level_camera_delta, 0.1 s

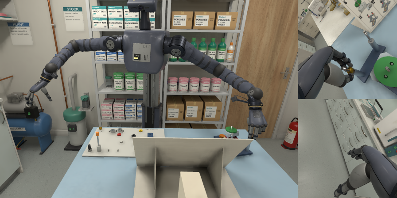R -675 430 1024, 0 100 0, -70 0 -71, 96, tips 15 -12 123, 21 106 124, 4 106 125, -13 107 122, -28 104 102. L 531 508 779, 5 100 -2, 27 0 96, 12, tips 14 -31 124, 24 -59 125, 6 -56 125, -10 -43 56, -22 -42 51. Base. Camera 615, 0 37 93, 100 -1 0

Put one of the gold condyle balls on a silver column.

R499500500t500500500 L499503500500500500488t503488497i499506498m500505498r500500500l500500500 B500500500
